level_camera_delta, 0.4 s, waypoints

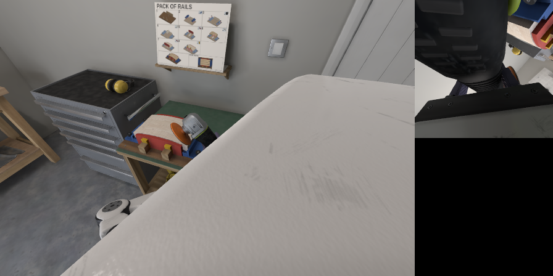R 15 460 495, -31 -5 95, -76 62 -21, 61. Base. Head -52 42. Camera 666, 0 67 74, 100 0 0

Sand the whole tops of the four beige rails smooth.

R510483520490494534490 B500500500
